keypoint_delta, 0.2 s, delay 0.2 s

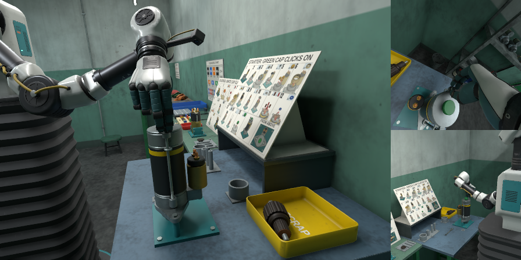R -69 107 469, 1 100 0, 7 0 -100, 7, tips 15 36 124, 24 59 125, 6 58 125, -10 41 60, -21 40 55. Base. Camera 361, -2 25 97, 100 7 0

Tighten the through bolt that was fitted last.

R498499500475501497527500501t500494500i500503500m500505500r500499506l500499504 B500500500
